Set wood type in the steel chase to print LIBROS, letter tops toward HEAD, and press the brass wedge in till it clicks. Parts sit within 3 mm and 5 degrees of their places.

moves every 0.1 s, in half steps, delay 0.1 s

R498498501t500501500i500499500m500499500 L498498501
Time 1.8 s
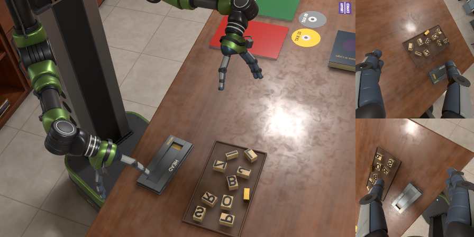C549 R431786441534591478408529475126t500425646i512574647m488574647e364736529 L521771524515579441417477449126t500575645i512426647m488426647e454735612

R512492503498500497500t500509500i500491500m500491500 L500494500499500498500
R532482504494502492500t500512500i500488500m500488500 L503486500498500497500
R565468507489504485500t500511499i500489499m500489499 L506476498496500495500
R591452513485508479500t500510499i500490499m500490499 L508466497495500494500
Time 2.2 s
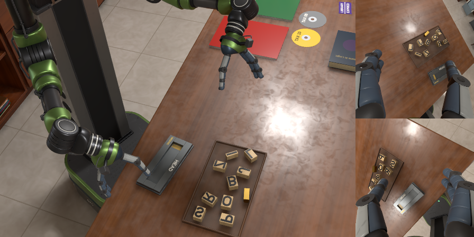C549 R434785441537590476408531475111t500435646i512563647m488563647e364736530 L521770524515579440417478449126t500575645i512426647m488426647e454735612

R615436523484510472500t500511500i500489500m500489500 L509456496495500489500
R631422534483512466500t500512500i500488500m500488500 L509450496493500487500
R634412546485512462500t500512500i500488500m500488500 L509444496492500486500
R633406557487512458500t500512500i500488500m500488500 L509442496491500487500
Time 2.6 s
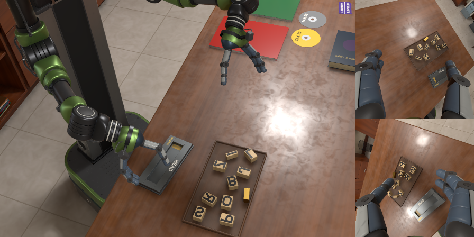C549 R455774444548580465413543477083t500449645i512550647m488550647e365736532 L523762523520576438415481450126t500575645i512426647m488426647e454735612

R621404565491514457500t500512500i500488500m500488500 L509442496491500487500
R608408570495514459500t500512500i500488500m500488500 L508448497492500489500
R587420565499512464500t500512500i500488500m500488500 L505456496495500489500
R564436557500508470500t500512500i500488500m500488500 L502464499496500491500
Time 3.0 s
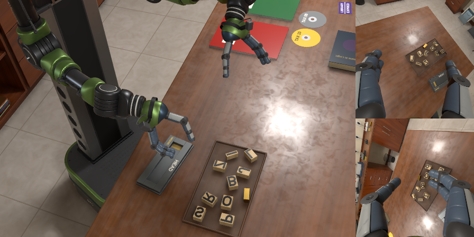C549 R476758454562565457423561481054t500464646i512535647m488535647e366736536 L525753522525571434414485451126t500575645i512426647m488426647e454735612

R538458539500506480500t500505499i500496499m500496499 L500474500
R518476521499502488500t500515496i500489498m500489498 L498486501498500497500
Rt500504499i500497499m500497499 L497494500
Rt500512497i500490498m500490498
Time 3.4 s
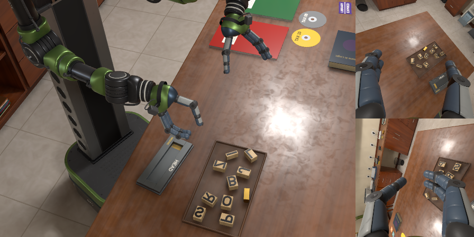C549 R483750461568558454430569483030t500477644i512524645m488524645e366737538 L526749522528569433414487451126t500575645i512426647m488426647e454735612

Rt500495502i500502501m500502501
L498498501
hold
hold
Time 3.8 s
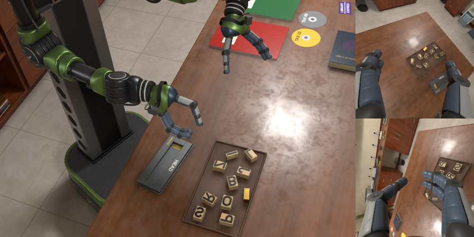C549 R483750461568557454430569483032t500475645i512524646m488524646e366737538 L526749521528568433414487451126t500575645i512426647m488426647e454735612

R497498502 L497496502
hold
hold
hold
B500499501
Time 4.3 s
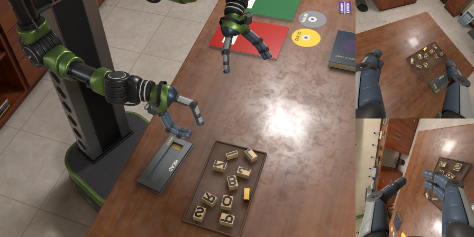C549 R483750461568557454430569483034t500474645i512525646m488525646e366737538 L525749522528568433414487451126t500575645i512426647m488426647e454735612

B500495508
R497498500 B501488521
B502479536
B503471549
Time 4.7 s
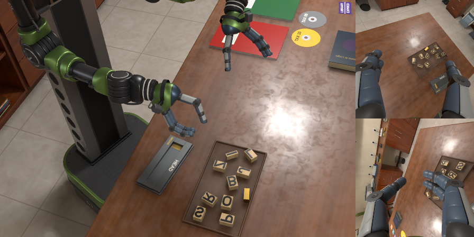C549 R487750463570557457431569480034t500474645i512525646m488525646e366737536 L527749525530568434416487448126t500575645i512426647m488426647e452735612

B503464560
B504459569
B505455575
B506454579
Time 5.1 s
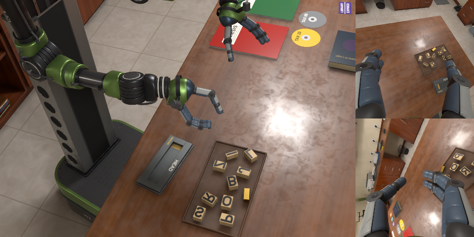C549 R499750471576557470435569468034t500474645i512525646m488525646e368737523 L527749539542568440426487434126t500575645i512426647m488426647e440735612

B506454579
B505456575
B504459568
B504465560
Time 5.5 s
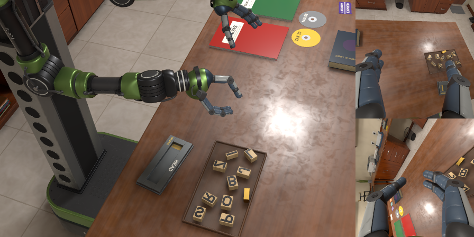C549 R512750482581557485443569456034t500474645i512525646m488525646e374736506 L526749555552569449440487421126t500575645i512426647m488426647e425735609

B503471549
B502479536
R499498506 L499500506 B500488522
hold
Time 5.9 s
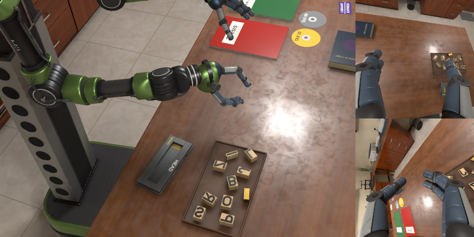C549 R520750492582557498450570448034t500474645i512525646m488525646e379737496 L523749567560569458453487413126t500575645i512426647m488426647e415735605

hold
hold
hold
hold
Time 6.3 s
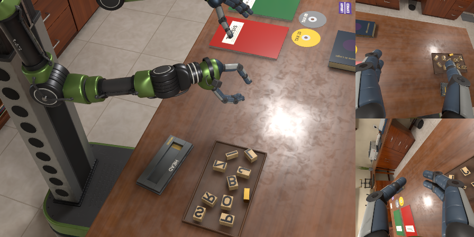C549 R520750494582557499451569448034t500474645i512525646m488525646e380737495 L523749569560568458454487412126t500575645i512426647m488426647e414735605

hold
hold
hold
hold
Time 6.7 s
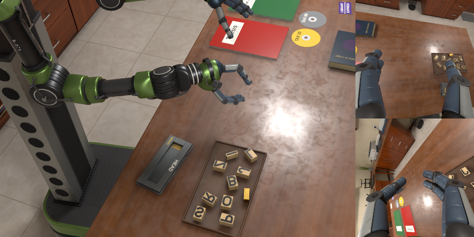C549 R520750494582557499450569448034t500474645i512525646m488525646e380737495 L523749568560569458454487412126t500575645i512426647m488426647e414735605

hold
R498502501 L498502501
R497512500e503514500 L497512500e503514500
R497526500e503528500 L497526500e503528500
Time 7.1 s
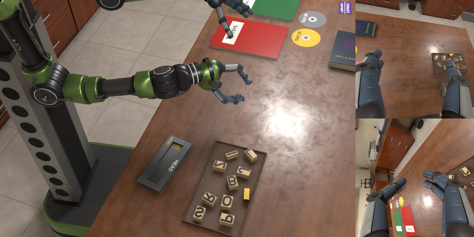C549 R520751494582557499450569448034t500474645i512525646m488525646e380737495 L523749568560568458454487412126t500575645i512426647m488426647e414735605

R497540500e503544500 L497540500e503544500
R499550498e503550500 L497550500e502550499
R499562498e503552500 L499562498e500552500
R497562500e502552499 L497562500e500552500
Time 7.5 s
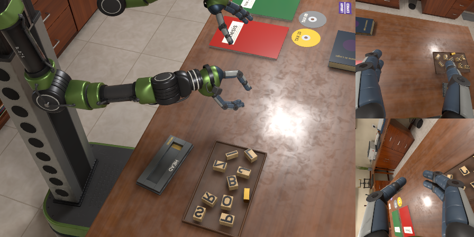C549 R520758494582557499450569448034t500474645i512525646m488525646e380743495 L523756568560568458454487412126t500575645i512426647m488426647e414741605

R497558500e502552499 L497558500e500552500
R498552501e503552500 L497552500e503552500
R498552501e503552500 L498550501e503552500
R498548501e503552500 L498548501e503552500
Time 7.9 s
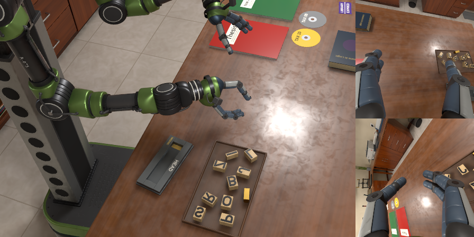C549 R520768494582557499451569448034t500474645i512525646m488525646e380752495 L523767568560568458454487412126t500575645i512426647m488426647e413750605

R497548500e502552499 L498548501e503552500
R497550500e502552499 L497550500e503552500
R497552500e502552499 L497552500e502552499
R497552500e503552500 L497552500e502552499
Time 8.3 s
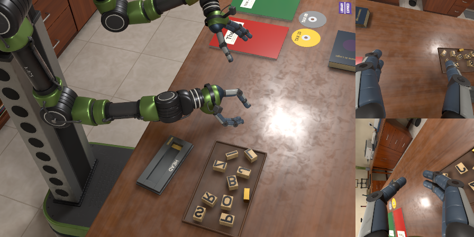C549 R520777494582557499451569448034t500474645i512525646m488525646e380761495 L523776568560568458454487412126t500575645i512426647m488426647e413759605

R497550500e503552500 L497550500e503552500
R497550500e503552500 L497550500e503552500
R497550500e503552500 L497550500e503552500
R498548501e503552500 L497548500e503552500
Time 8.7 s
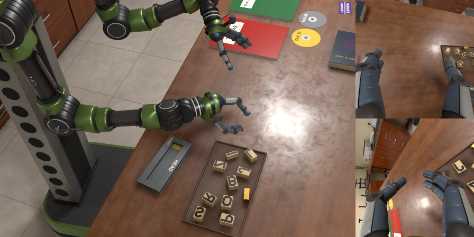C549 R520785494582557499451569448034t500474645i512525646m488525646e380770495 L523784568560568458454487412126t500575645i512426647m488426647e413768605

R498548501e503552500 L500548500e503552500
R498546501e503552500 L500546500e504552499
R499542498e503552500 L500542500e506552501
R499530498e503544500 L497530500e504542499
